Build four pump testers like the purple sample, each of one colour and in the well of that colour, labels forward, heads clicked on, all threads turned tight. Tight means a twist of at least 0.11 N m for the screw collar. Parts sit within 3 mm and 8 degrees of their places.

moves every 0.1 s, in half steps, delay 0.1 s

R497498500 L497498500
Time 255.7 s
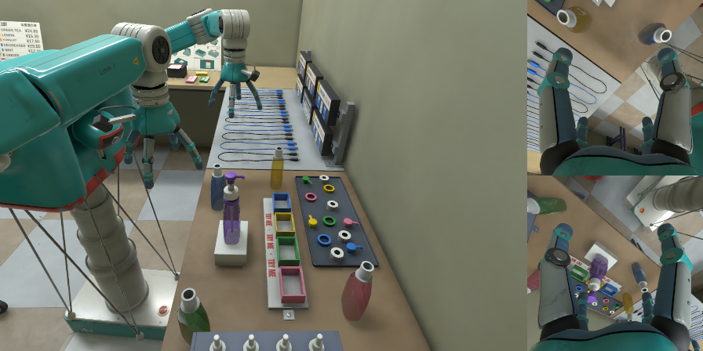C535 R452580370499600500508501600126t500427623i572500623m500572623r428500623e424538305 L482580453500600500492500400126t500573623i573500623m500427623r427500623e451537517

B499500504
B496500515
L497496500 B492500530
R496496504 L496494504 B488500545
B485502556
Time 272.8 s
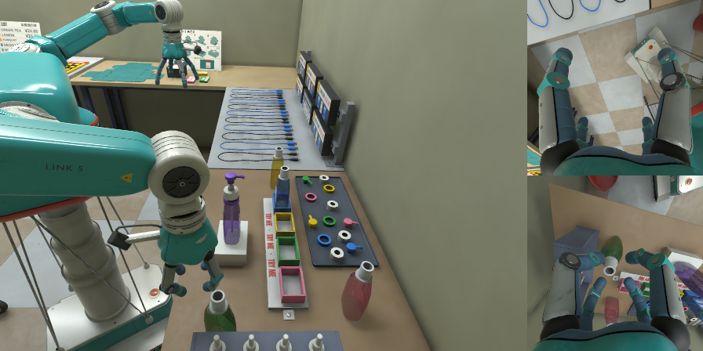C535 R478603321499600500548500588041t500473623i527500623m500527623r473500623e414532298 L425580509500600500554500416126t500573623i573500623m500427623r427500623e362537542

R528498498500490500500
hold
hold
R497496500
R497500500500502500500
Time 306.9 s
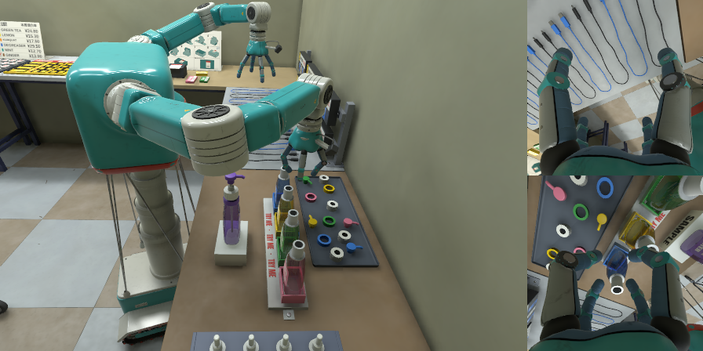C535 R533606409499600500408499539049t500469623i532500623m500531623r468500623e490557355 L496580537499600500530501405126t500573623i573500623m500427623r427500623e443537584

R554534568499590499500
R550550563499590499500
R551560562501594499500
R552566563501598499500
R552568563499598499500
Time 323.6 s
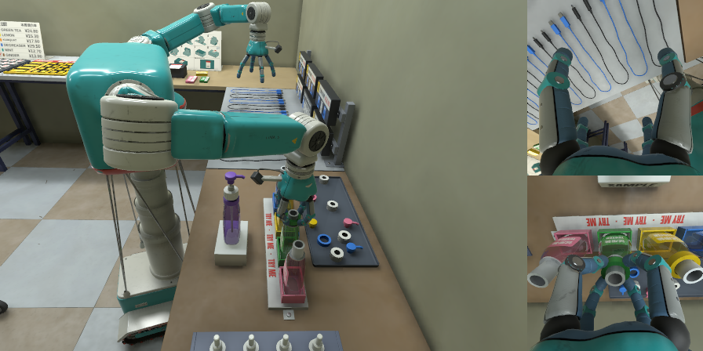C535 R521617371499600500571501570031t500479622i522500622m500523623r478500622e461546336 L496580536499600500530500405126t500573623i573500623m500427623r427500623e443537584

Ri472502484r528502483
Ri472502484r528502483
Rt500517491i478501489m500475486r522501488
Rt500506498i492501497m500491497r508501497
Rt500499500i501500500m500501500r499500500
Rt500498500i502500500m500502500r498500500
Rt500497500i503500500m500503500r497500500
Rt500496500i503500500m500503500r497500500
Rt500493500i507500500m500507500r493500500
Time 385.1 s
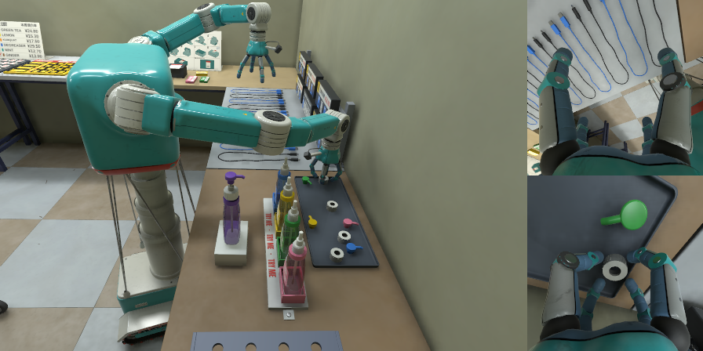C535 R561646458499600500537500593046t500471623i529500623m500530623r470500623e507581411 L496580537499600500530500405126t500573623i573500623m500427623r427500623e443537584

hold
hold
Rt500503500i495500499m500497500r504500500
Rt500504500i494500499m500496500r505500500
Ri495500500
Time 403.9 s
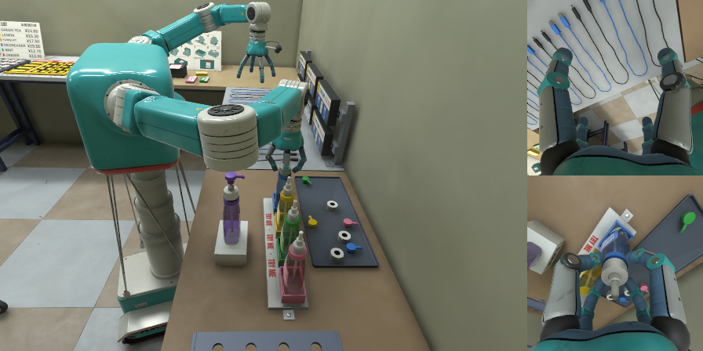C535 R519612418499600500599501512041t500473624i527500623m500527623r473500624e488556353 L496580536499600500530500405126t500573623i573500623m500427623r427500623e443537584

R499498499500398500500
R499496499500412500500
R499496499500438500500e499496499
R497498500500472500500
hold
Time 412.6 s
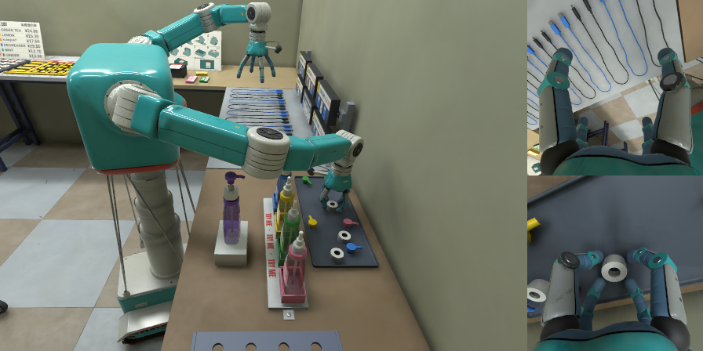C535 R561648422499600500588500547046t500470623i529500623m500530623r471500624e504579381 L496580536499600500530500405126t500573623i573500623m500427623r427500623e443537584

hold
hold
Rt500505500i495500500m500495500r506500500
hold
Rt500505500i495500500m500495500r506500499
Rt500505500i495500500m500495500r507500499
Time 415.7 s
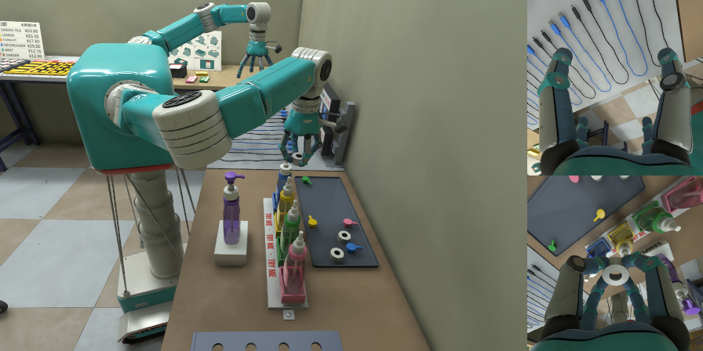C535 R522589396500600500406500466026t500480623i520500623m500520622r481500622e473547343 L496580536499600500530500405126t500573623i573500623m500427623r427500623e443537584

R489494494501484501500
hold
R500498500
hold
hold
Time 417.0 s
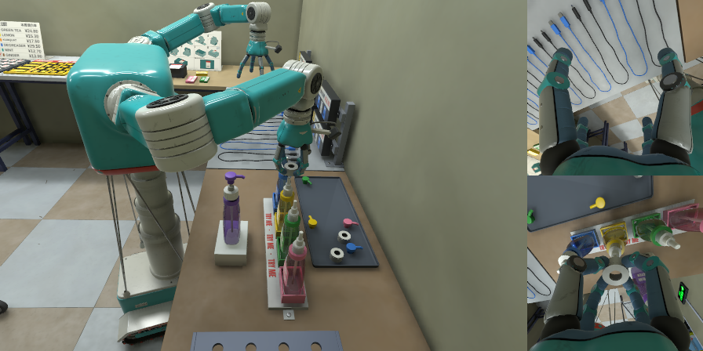C535 R520601394499600500419499441026t500480623i520500623m500520622r481500622e472550341 L496580536499600500530500405126t500573623i573500623m500427623r427500623e443537584

R500540500500490500500
R499530499
R497526500
R497518500r533499478
hold
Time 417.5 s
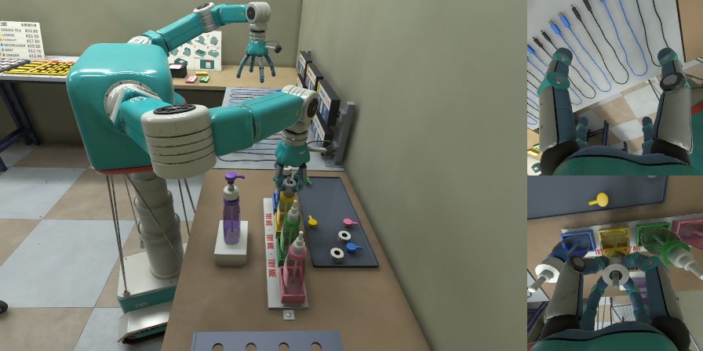C535 R520609395500600500424500435026t500480623i521500623m500520622r482500621e472551341 L496580537500600500530500405126t500573623i573500623m500427623r427500623e443537584

Rr533500477
hold
hold
R499516499500524500500
R499516499500556500500
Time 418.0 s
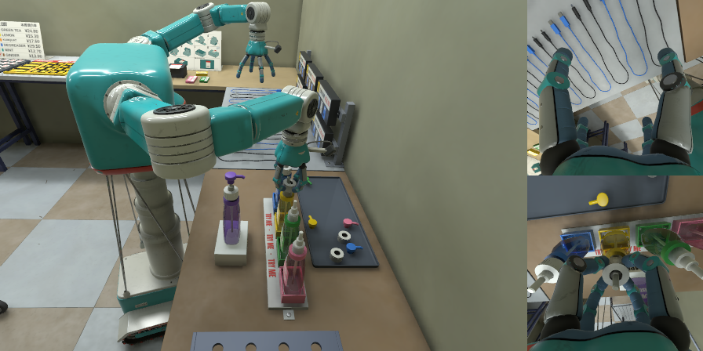C535 R520609394500600500420500441026t500480623i521500623m500519621r482500621e472552341 L496580537499600500530500405126t500573623i573500623m500427623r427500623e443537584

R499514499500574500500
R499514499500580500500e500496500
R499514499500558500500
R499514499499526501500
hold
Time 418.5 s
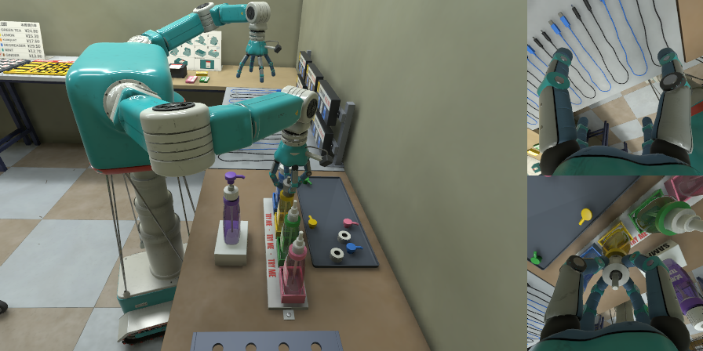C535 R520609395500600500401500489026t500480623i521500623m500519621r482500621e472551341 L496580537500600500530500405126t500573623i573500623m500427623r427500623e443537584

hold
R497514497500534500500
R497514497500568500500
R499514499499580501500
R499514499499576501500
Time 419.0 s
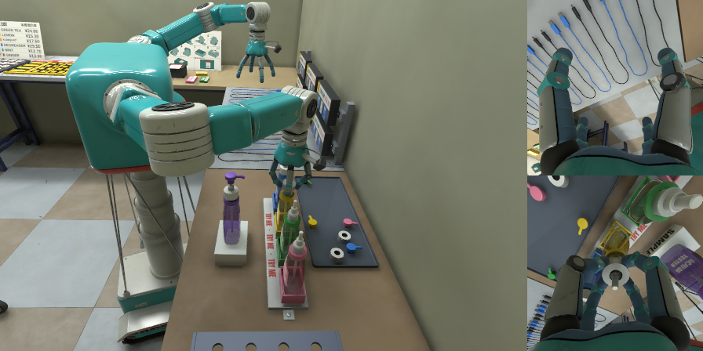C535 R520609394500600500404500528026t500480623i521500623m500519621r482500621e472551341 L496580537499600500530500405126t500573623i573500623m500427623r427500623e443537584

R499514499499548501500
hold
hold
hold
R499514496499534501500
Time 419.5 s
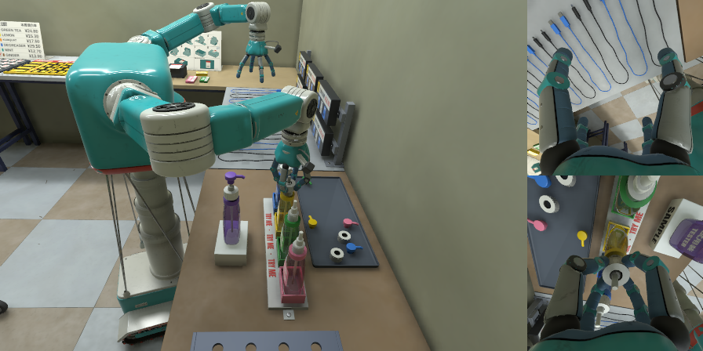C535 R520609395500600500412500547026t500480622i521500623m500519621r482500621e472551341 L496580537499600500530500405126t500573623i573500623m500427623r427500623e443537584

R499514496499568501500
R500514497500580503500
R500512497500576503500
R497512497499548501500
R497512497499518501500
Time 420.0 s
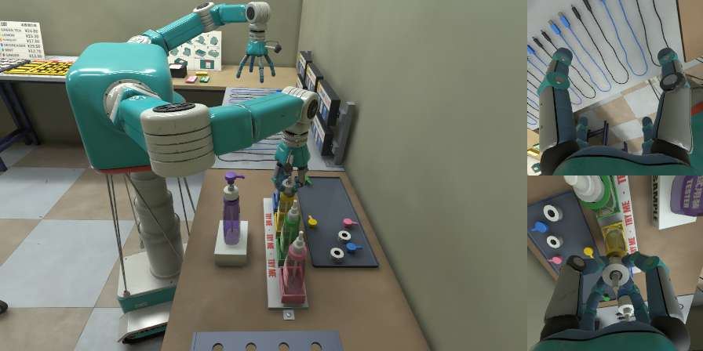C535 R520610394500600500452500588026t500480622i521500623m500520622r482500621e472551341 L496580537499600500530500405126t500573623i573500623m500427623r427500623e443537584

hold
hold
R499492499499498501500
R499470499499490501500
R500458500500458500500
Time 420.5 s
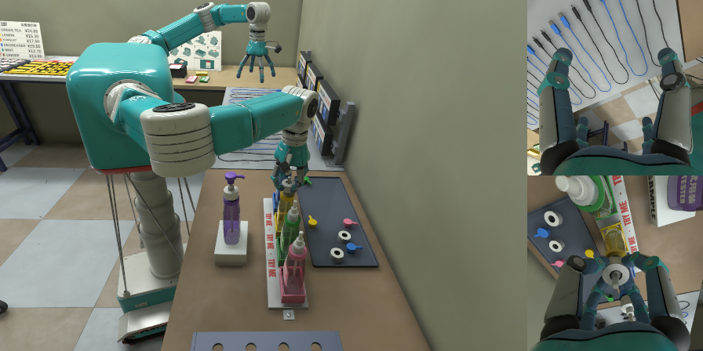C535 R520607394499600500451500587026t500480622i521500623m500520622r481500621e472550341 L496580536499600500530501405126t500573623i573500623m500427623r427500623e443537584

R497456500500426500500
R497458500500410500500e497486503
R499458499500406500500
R497460500500406500500
R499460501500406500500
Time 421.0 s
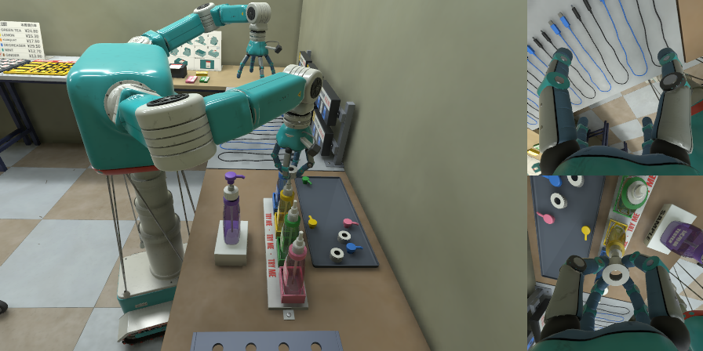C535 R520596394499600500403499525026t500480622i521500623m500520622r481500621e471548341 L496580536499600500530500405126t500573623i573500623m500427623r427500623e443537584

R499462501500408500500
R499464501499414499500
R497472500499432499500
R497482500500456500500
R497490500500478500500
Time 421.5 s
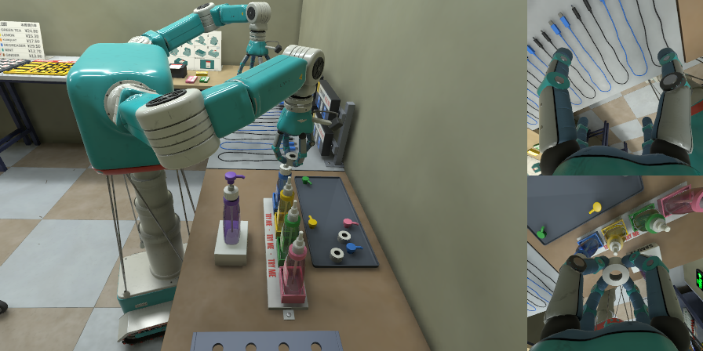C535 R520589394500600500409500458026t500480622i521500623m500520622r481500621e472547342 L496580536499600500530500405126t500573623i573500623m500427623r427500623e443537584

hold
hold
hold
R497524500500488500500
R499554501500478500500
R499570501500472500500
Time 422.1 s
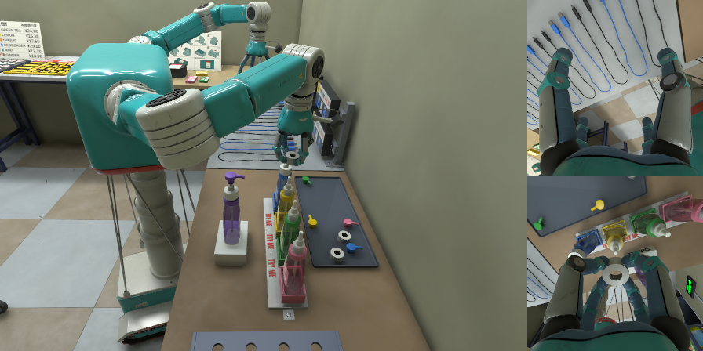C535 R520592395500600500414500450026t500480622i521500623m500520622r481500621e472548341 L496580536499600500530500405126t500573623i573500623m500427623r427500623e443537584

R497572500500470500500
R497560500500478500500
R500542500500490500500
R500530500500496500500
R499524499
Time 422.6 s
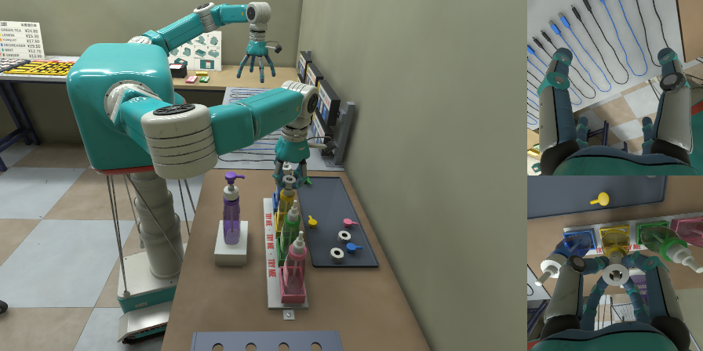C535 R520609395499600500424499435026t500480622i521500623m500520622r481500621e472552341 L496580536499600500530500405126t500573623i573500623m500427623r427500623e443537584

R497514500
hold
Rt500524485i466500477m500466476r534500476
hold
R499500499501506501500t500522487i468500479m500468479r532500478
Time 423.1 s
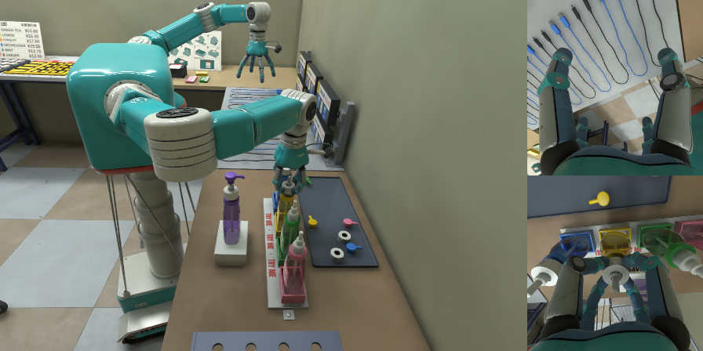C535 R520611395500600500424500434026t500481622i521500623m500520622r481500622e472553341 L496580536499600500530500405126t500573623i573500623m500427623r427500623e443537584

R499500499501534501500t500520489i471500483m500471482r529500482e501496501
R499500499500568500500t500518491i474500486m500474485r526500485
R500500500500594500500t500516492i476500487m499476486r525500486
R499500499501608501500t500515492i477500488m499477487r523500487
R499500499501616501500t500515493i478500489m499478488r523500488
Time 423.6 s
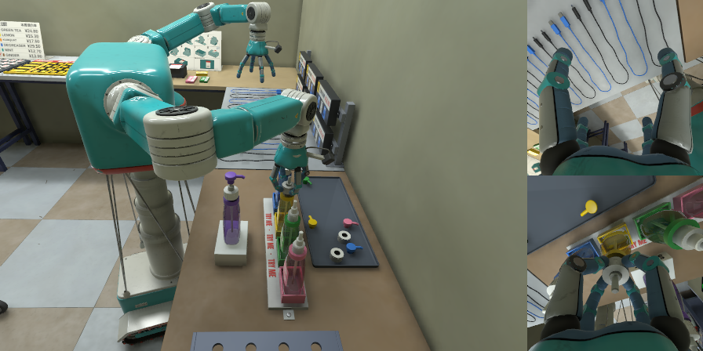C535 R520611395500600500401500483027t500480623i521500623m500520622r481500622e472552341 L496580536499600500530500405126t500573623i573500623m500427623r427500623e443537584

R499500499500618500500t500514493i479500490m499479489r522500488
R499500499500616500500i480500490m499480489e501492504
R499502499501616501500t500513494m499480490r521500489
R499500499501616501500i481500491m499480490
R500500497500616500500m499480490
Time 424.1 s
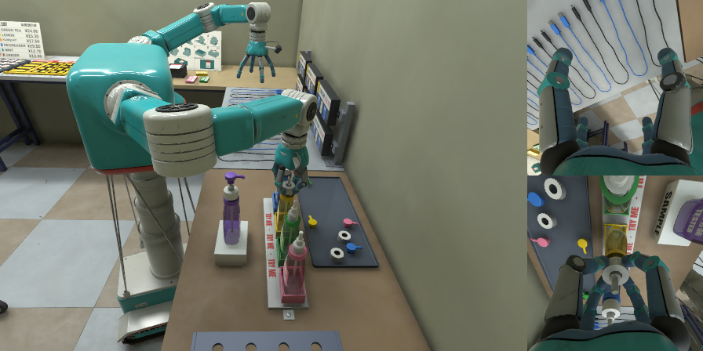C535 R520611395500600500439500580027t500480623i521500623m500520622r481500622e472551341 L496580536499600500530500405126t500573623i573500623m500427623r427500623e443537584

R500502497500618500500m499480490
R499502499500618500500m499480490
R499502499500616500500
R499502499500616500500
R499502499501618499500
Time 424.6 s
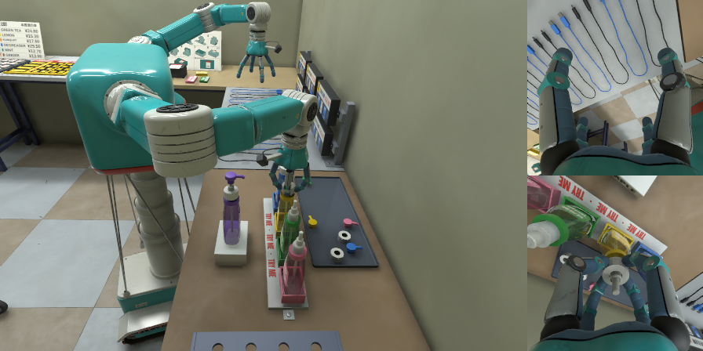C535 R520611395499600499542501591027t500480623i521500623m500520622r481500622e473551341 L496580536499600500530500405126t500573623i573500623m500427623r427500623e443537584

R497502497501616499500
R497502497500616500500
R497502500500616500500e500496500
R497502500500616500500
R497502500500618500500
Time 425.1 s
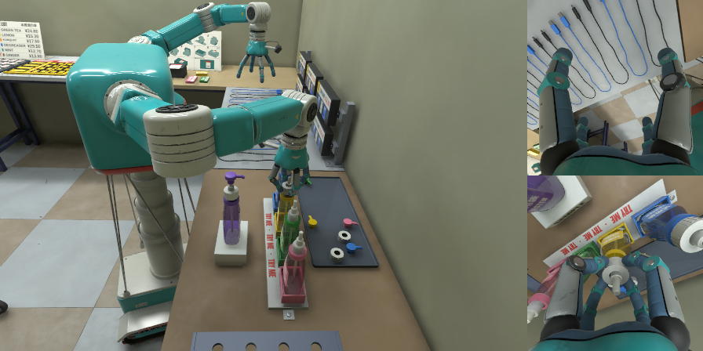C535 R520612395499600500600501505027t500480623i521500623m500520622r481500622e472550341 L496580536499600500530500405126t500573623i573500623m500427623r427500623e443537584

R499502499500616500500
R497502500500618500500
R497502500500618500500
R497502500500616500500t500512495i482500492m499480490
R497502500500616500500e499492501
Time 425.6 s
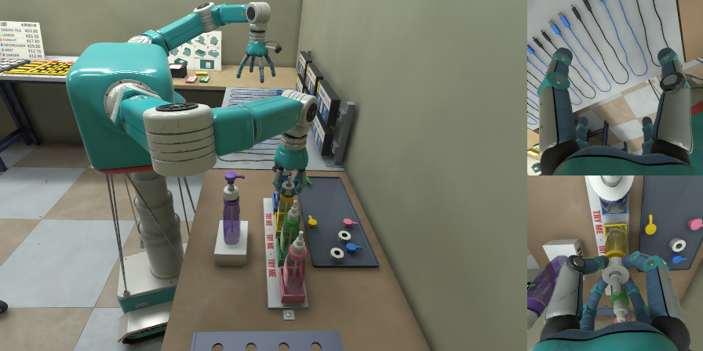C535 R520612395499600500550500413027t500480623i521500623m500520622r481500622e472551341 L496580536499600500530500405126t500573623i573500623m500427623r427500623e443537584

R497502500500614500500m499480490
R499502501500602500500m499481490
R499502499500584500500m499481490
R499502499500550500500m499480490
Rm499480490
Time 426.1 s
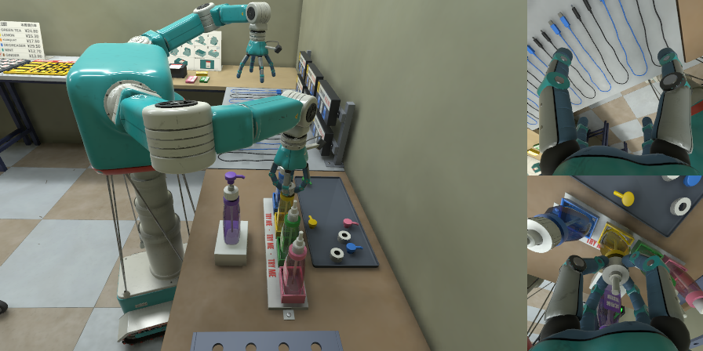C535 R520612395500600500463500407027t500480623i521500623m500520622r481500622e472550341 L496580536499600500530500405126t500573623i573500623m500427623r427500623e443537584

Rm499480490
Rm499480490r521500488
Rt500509496i486500495m499485493r516500492
Rt500503499i495500499m500495498r506500498
Rt500499500i501500500m500501500r499500500
Rt500498500i502500500m500502500r498500500
Rt500497500i503500500m500503500r497500500
Rt500496500i504500500m500504500r496500500
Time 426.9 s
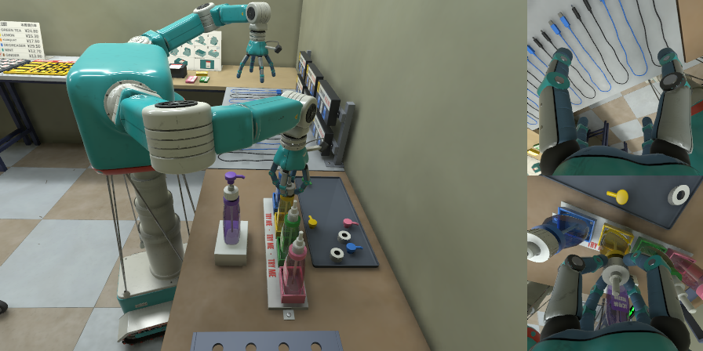C535 R520612395499600500461500408033t500477623i524500623m500523623r478500622e472550341 L496580536499600500530500405126t500573623i573500623m500427623r427500623e443537584

Rt500496500m500504500r495500500
hold
hold
Rr498500501
R497496500500496500500
R497496500500468500500
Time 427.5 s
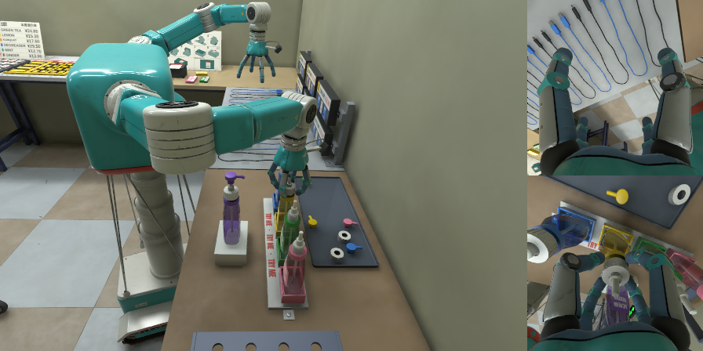C535 R520612395499600500461500408040t500473623i527500623m500527623r473500623e472550341 L496580536499600500530500405126t500573623i573500623m500427623r427500623e443537584

R500496500500434500500
R500498500500406500500
R499498499500392500500
R499498499500386500500
R499498499500384500500
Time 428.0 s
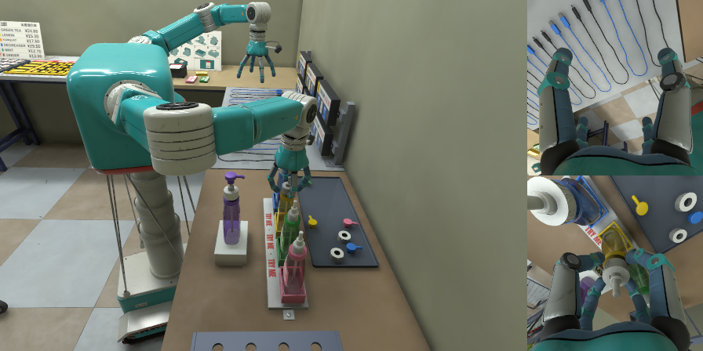C535 R520612395499600500535501406040t500473623i527500623m500527623r472500623e472550341 L496580536499600500530500405126t500573623i573500623m500427623r427500623e443537584

R500498500500384500500
R500496500500386500500
R499496499500384500500e501498501
R497498500500384500500
R499498501500386500500
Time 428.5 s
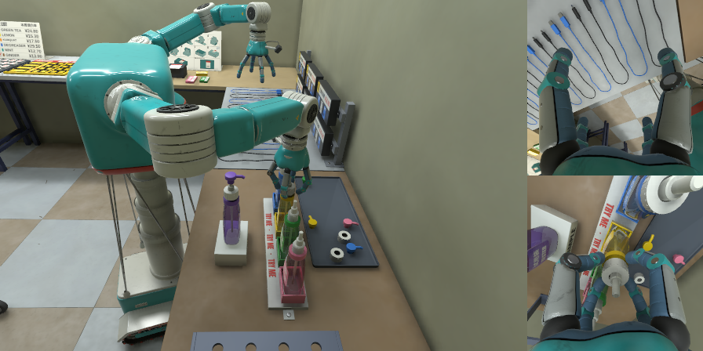C535 R520612395499600500599501488040t500473623i527500623m500527623r472500623e472551341 L496580536499600500530500405126t500573623i573500623m500427623r427500623e443537584

R500498500500384500500
R499496499500384500500
R499496499500384500500
R499498499500384500500e500498500
R499498499500386500500
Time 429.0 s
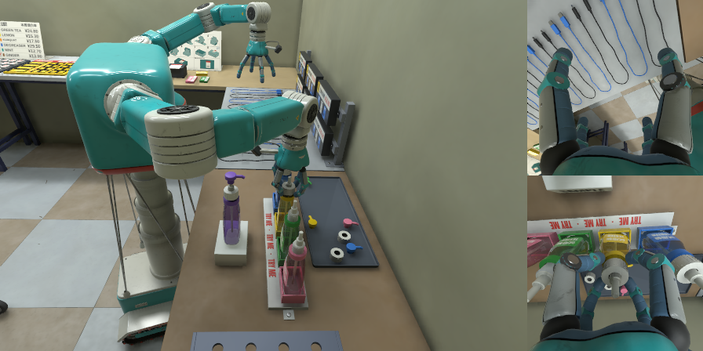C535 R520612395499600500556501583040t500473623i527500623m500527623r472500623e473551341 L496580536499600500530500405126t500573623i573500623m500427623r427500623e443537584

R499496501500384500500
R497498500500384500500
R499498499500386500500
R499496499500384500500
R500496500500384500500e500498500
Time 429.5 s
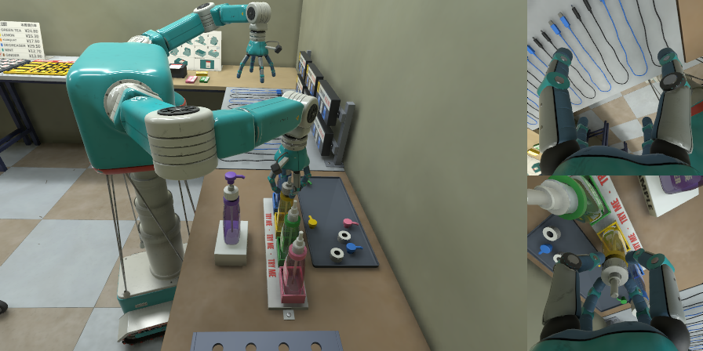C535 R520612395499600500453500588040t500473623i527500623m500527623r472500623e473552341 L496580536499600500530500405126t500573623i573500623m500427623r427500623e443537584

R500498500500386500500
R497496500501386499500
R497498500500384500500
R499498499500384500500
R499498499500386500500
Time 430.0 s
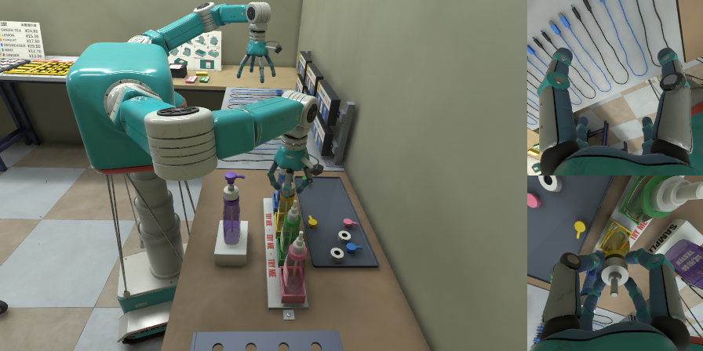C535 R520612395499600500400499499040t500473623i527500623m500527623r472500623e473552341 L496580536499600500530500405126t500573623i573500623m500427623r427500623e443537584

R499496499500398500500
R497496500500418500500e499492501
R499498501500452500500
hold
hold
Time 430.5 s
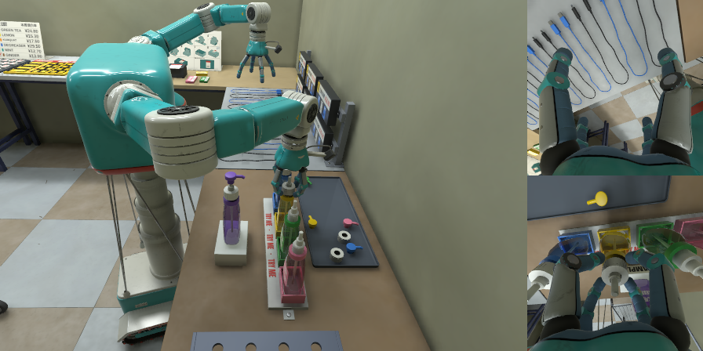C535 R520612395499600500425499434040t500473623i527500623m500527623r472500623e473552341 L496580536499600500530500405126t500573623i573500623m500427623r427500623e443537584

hold
Rt500505500i494500500m500496501r506500500
hold
Rt500505500i494500500m500496500r506500500
Rt500505500i494500500m500494500r506500500
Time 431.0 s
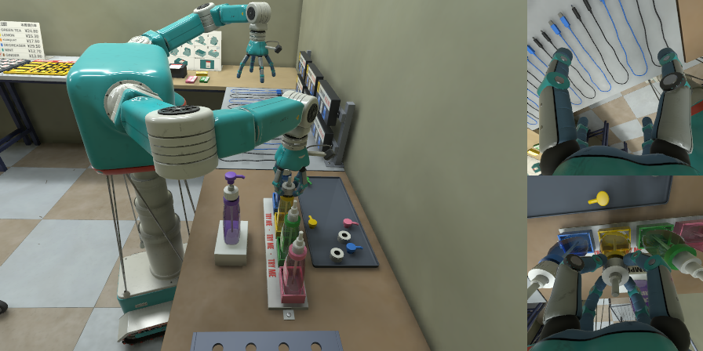C535 R520612395499600500425499434032t500478623i522500624m500523623r478500624e473552341 L496580536499600500530500405126t500573623i573500623m500427623r427500623e443537584

Rt500505500i499500500m500494500r504500500
Rt500502499i495500498m500496498r505500498
Rt500507496i487500494m500489494r512500494
R499498499t500512493i480500490m500482490r519500490
R499496499501518499500t500514493i479500489m500480490r521500489
R499496499501550499500m500481491r520500490
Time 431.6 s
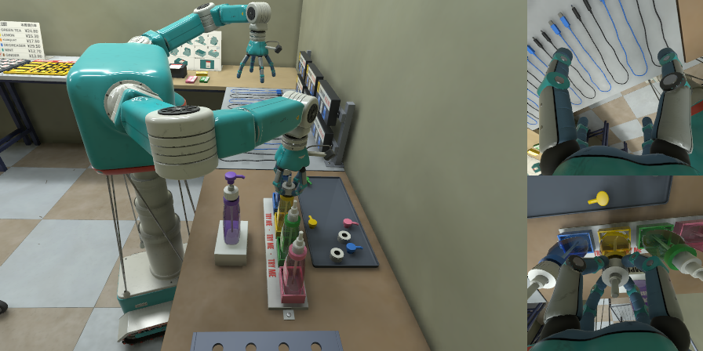C535 R520612395499600500421499438028t500480622i520500623m500521623r480500623e472552341 L496580536499600500530500405126t500573623i573500623m500427623r427500623e443537584

R497498500500580500500
R499498501500602500500i480500490
R499498501500612500500
R499498499500614500500
R499498499500616500500
